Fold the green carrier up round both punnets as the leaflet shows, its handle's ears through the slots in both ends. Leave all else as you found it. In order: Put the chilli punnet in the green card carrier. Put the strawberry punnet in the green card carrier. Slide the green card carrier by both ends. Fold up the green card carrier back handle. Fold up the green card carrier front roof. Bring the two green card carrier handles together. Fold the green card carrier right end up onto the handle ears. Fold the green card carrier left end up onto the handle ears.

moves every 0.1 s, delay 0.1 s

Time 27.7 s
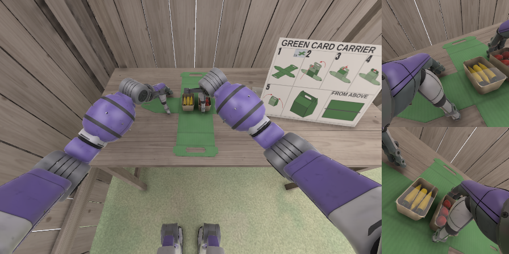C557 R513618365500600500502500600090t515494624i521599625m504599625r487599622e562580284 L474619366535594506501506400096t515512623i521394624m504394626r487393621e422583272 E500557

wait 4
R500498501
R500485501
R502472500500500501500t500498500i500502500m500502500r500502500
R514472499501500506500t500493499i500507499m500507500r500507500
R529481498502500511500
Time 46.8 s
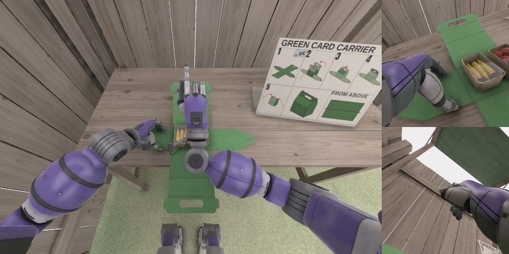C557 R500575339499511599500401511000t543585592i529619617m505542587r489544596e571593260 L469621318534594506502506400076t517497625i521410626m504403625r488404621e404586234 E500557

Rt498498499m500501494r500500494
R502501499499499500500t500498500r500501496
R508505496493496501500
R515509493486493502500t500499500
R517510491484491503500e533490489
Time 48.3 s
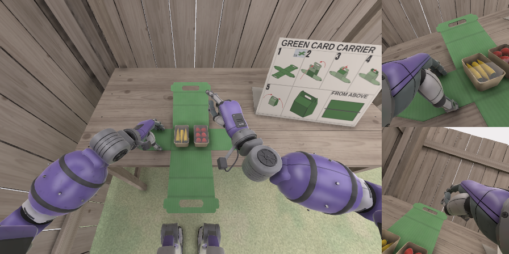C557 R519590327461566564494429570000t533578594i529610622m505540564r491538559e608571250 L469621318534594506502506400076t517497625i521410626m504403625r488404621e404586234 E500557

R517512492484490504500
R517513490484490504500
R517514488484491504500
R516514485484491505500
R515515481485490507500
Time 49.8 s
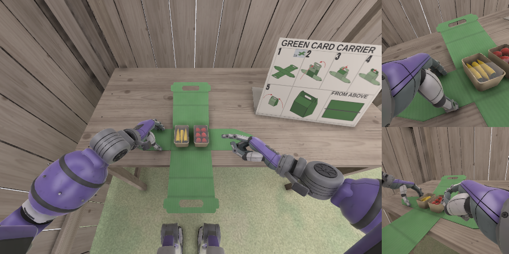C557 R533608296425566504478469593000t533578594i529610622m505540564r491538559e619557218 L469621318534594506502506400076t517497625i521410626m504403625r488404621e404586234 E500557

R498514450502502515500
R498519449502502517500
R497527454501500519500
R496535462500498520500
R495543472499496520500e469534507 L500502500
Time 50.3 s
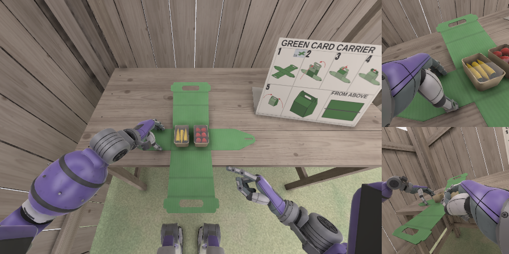C557 R533617268408539509492462592000t533578594i529610622m505540564r491538559e596569185 L469621319534594506502506400076t517497625i521410626m504402625r488404621e404586234 E500557

R493547481499494518500e473540523
R486549486499493518500e471543535
R476540493500494515500
R461522500502496510500
R455504503503497505500
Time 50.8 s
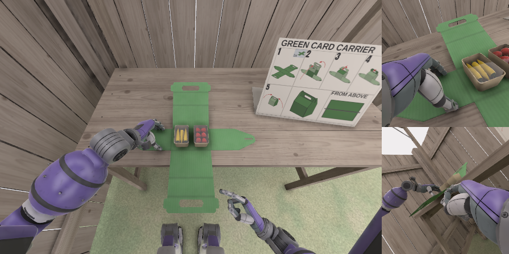C557 R526639257400505501499460592000t533578594i529610622m505540564r491538559e578589196 L469621319534594506502506400076t517498625i521410626m504403625r488404621e404586234 E500557

R462488502
R475477500499500499500
R483472500497500497500
R485468502496500496500
R484462506494500496500e511482478
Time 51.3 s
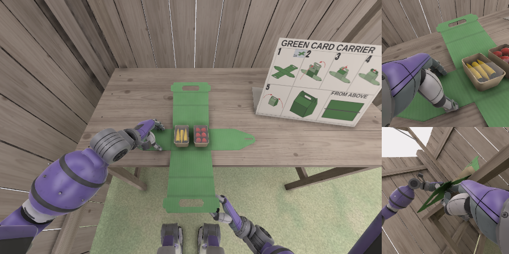C557 R509634257400501499499459591000t533578594i529610622m505540564r491538559e573589193 L469621319534594506502506400076t517498625i521410626m504403625r488404621e404586234 E500557

R482459510493501495500i500500499
R481458515493501495500
R480459519492501496500i500502499
R480461524492501496500i500502499
R479464528492501496500
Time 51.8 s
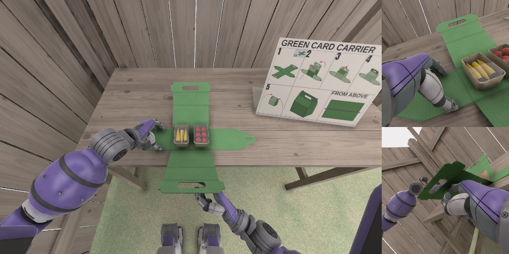C557 R498611263401511499496473596000t533578594i528609621m505540564r491538559e582581187 L469621319534594506502506400076t517498625i521410626m504403625r488404621e404586234 E500557

R478467533491502496500
R482478525494502497500i501501500 Lt498495500i500499500
R492500500500501500500 Lt498500501i500496501m500501501r500499501
R498518479505500502500 Lt498507500i500491500m500497500r500496500
R500527472508499503500e459499452 Lt498510499i500491500m500495500r500495500
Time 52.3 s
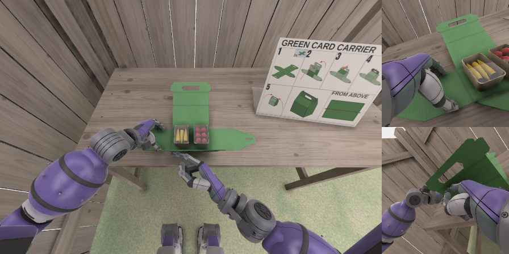C557 R488599273401516499496483599000t533578594i529610621m505540564r491538559e591584202 L469621318534594506502506400077t517498625i521409626m504404625r488405621e404586233 E500557

R500525478507499503500e463499465 L500497499t498512498i500493499m500495500r500494500
R500514489 L500483500t498509498
R500504497 L500476500t499503499r500498500
R501501500500500500500 L500485500t500499500
R500500500 L500495500
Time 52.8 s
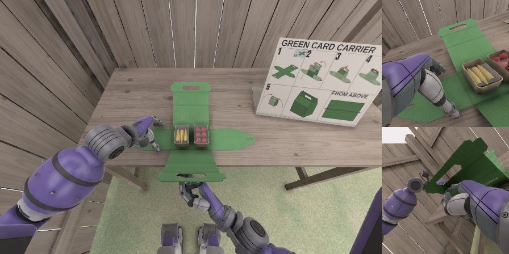C557 R489608265401512499496475597000t533578594i529610621m505540564r491538559e578584187 L469616318534594507502506400096t515510624i521399625m504398626r488397622e403585235 E500557

Ri500499500
hold
hold
Ri500501500 Lt500501500i500499500r500505501
Lt500502500i501497500m501498500r500526497
Lt500503499i502496499m502497500r501557475
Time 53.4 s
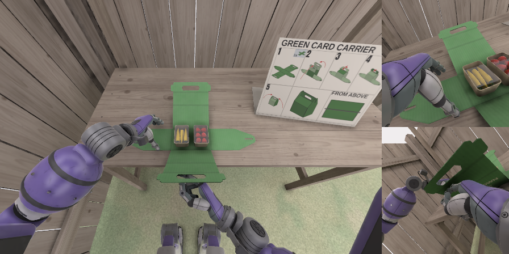C557 R489608265401512499496475597000t533578594i529609621m505540564r491538559e578584187 L469614318534594507502506400095t515508624i521398625m504398626r488398622e403585235 E500557

Lt500503499m502496500r502554454
Lr499533452
Lr500509472
Lr501501487
Lr501500494
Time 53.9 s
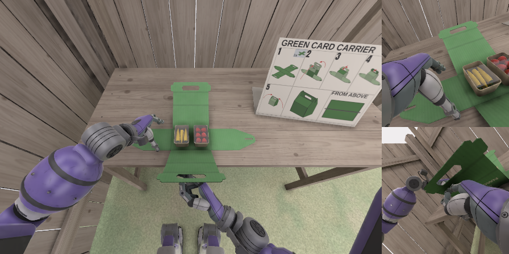C557 R489608265401512499496475597000t533578594i529610622m505540564r491538559e578584187 L469614318534594507502506400096t515512623i523395624m506394626r489460572e403585235 E500557

L499500506499501498500t500494502i501505501m500504500r501499496
L497499519497503491500m500505500
L495498531495504486500i500505500
L494497535495504484500t500499500i500498499m501499500
L494497536495504483500t500496501m500501500r500500499
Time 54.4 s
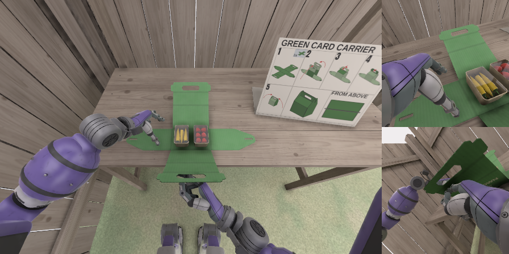C557 R489608265401512499496475597000t533578594i529610622m505540564r491538559e578584187 L468613325544590501499502400091t515507625i524403627m506398626r490460566e401583241 E500557

L494497535495504483500t500499499i500495498m500502499r500501500
L494497536495504483500t500499500i500494498m500501500r500500499
L495498536495504483500t500502499i500493498m500501500r500500501
L495499535495504484500t500501500i501496499m500501500
L495499534495504484500t500495501i501497499m500504500r500500499
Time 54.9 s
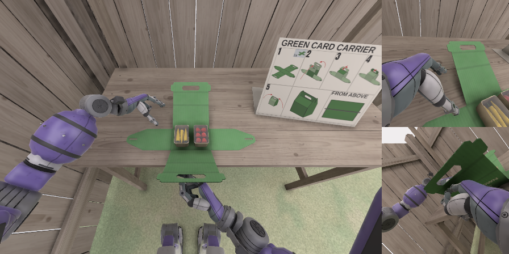C557 R489608265401512499496475597000t533578594i529610622m505540564r491538559e578584187 L466611345570571488490494401089t515505625i523402627m506399625r490460566e404580256 E500557

L497498535495504483500t500501500i500499499m500501500r500500499
L502499533495504484500t500498500i500497499m500501500
L513498526495504486500t500503499i500495498m500499500r500500501
L531498515496504488500t500501500i500496499
L537494503498503492500
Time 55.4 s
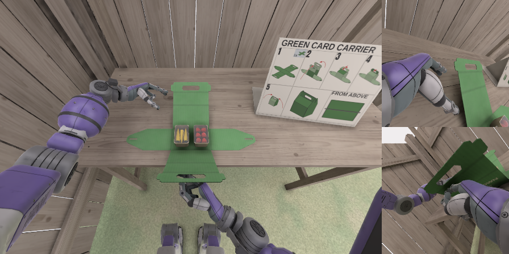C557 R489608265401512499496475597000t533578594i529610622m505540564r491538559e578584187 L468609362586545476479489403087t515504625i523401626m506401625r490460565e419578276 E500557

R500498501 L525483493498503496500i500501499
R500496502499500500500 L508473486498503499500i500501499
R500494504 L499467481498505500500
R500491507498500499500 L497466477497507500500
R500486513496500498500 L497465472496508500500
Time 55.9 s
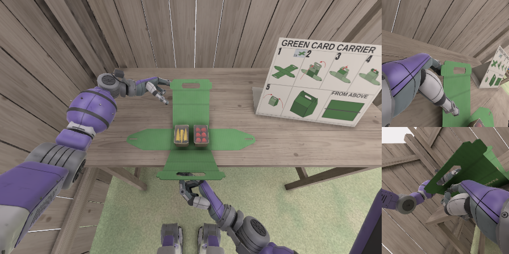C557 R489606266401512499496476597000t533578594i529610622m505540564r491538559e579584188 L478597357587537468471487405089t515505625i523401625m506401625r490460566e420578276 E500557

R500482519495501497500 L497467467496509500500
R499477527494501497500 L497471462496510500500
R499478531493501498500i500501499 L498477460497508500500e478496484
R501483533495501499500 L499482460498505499500
R501489531497501499500 L499488462i501501501
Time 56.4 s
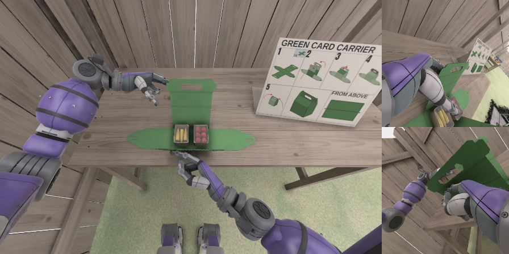C557 R488596278401516498496486599000t533578594i529609622m505540564r491538559e595585210 L477581338581535453457481412090t515505625i523400625m506401625r490460566e409576269 E500557

R500493528498501499500 L499493465
R500496525498501500500i500501500 L500497469499501500500
R500498519 L500499477
R500499512 L501500485501498500500
R500500506 L503502490504492500500
